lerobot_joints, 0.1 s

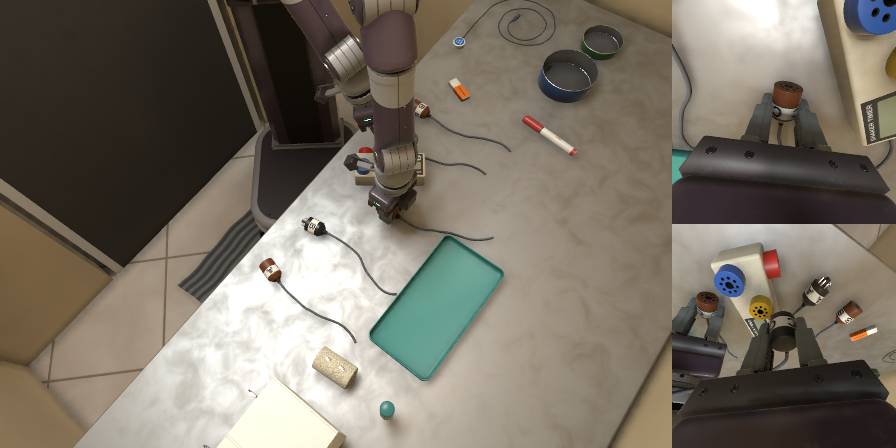R joints -56 54 53 38 28 21 -57, 326 264 108, 3 33 -94, -100 4 -1, 31. L joints 11 78 13 75 2 14 38, 466 270 19, 0 -1 -100, -77 63 0, 31. Torso joints 900. Camera 932 230 975, -42 -7 -91, 0 100 -8
{"right_j1.pos": -55.6, "right_j2.pos": 53.6, "right_j3.pos": 52.8, "right_j4.pos": 37.9, "right_j5.pos": 27.7, "right_j6.pos": 20.8, "right_j7.pos": -56.9, "right_grip.pos": 33, "left_j1.pos": 11.4, "left_j2.pos": 78.0, "left_j3.pos": 13.1, "left_j4.pos": 74.9, "left_j5.pos": 1.7, "left_j6.pos": 14.2, "left_j7.pos": 37.6, "left_grip.pos": 33, "t1.pos": 899.5}

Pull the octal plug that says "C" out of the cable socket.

{"right_j1.pos": -55.6, "right_j2.pos": 53.6, "right_j3.pos": 52.8, "right_j4.pos": 37.9, "right_j5.pos": 27.7, "right_j6.pos": 20.8, "right_j7.pos": -56.9, "right_grip.pos": 1, "left_j1.pos": 11.4, "left_j2.pos": 78.1, "left_j3.pos": 13.0, "left_j4.pos": 74.7, "left_j5.pos": 1.9, "left_j6.pos": 14.4, "left_j7.pos": 37.4, "left_grip.pos": 63, "t1.pos": 899.6}
